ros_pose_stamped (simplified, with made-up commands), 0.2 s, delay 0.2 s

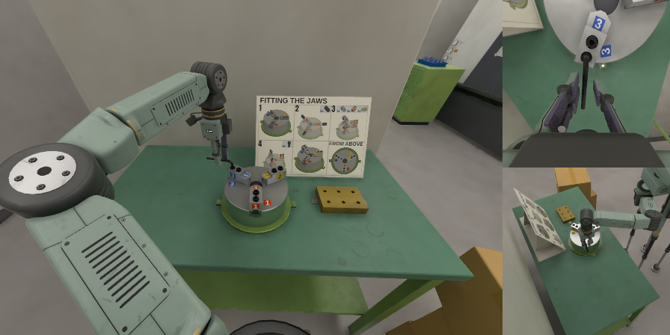R 707 239 162, 0 0 -100, -100 -3 0, 24. Base. Camera 239 20 529, 76 18 -63, 23 -97 0
pose: {position: {x: 0.7073, y: 0.2387, z: 0.1620}, orientation: {x: 0.719, y: -0.695, z: 0.000, w: 0.002}}
gripper: {position: 0.0241}
base: {forward: 0.0000, left: 0.0000, turn_left: 0.000}

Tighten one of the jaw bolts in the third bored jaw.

pose: {position: {x: 0.7074, y: 0.2386, z: 0.1622}, orientation: {x: 0.719, y: -0.695, z: 0.000, w: 0.002}}
gripper: {position: 0.0001}
base: {forward: 0.0001, left: 0.0001, turn_left: 0.000}
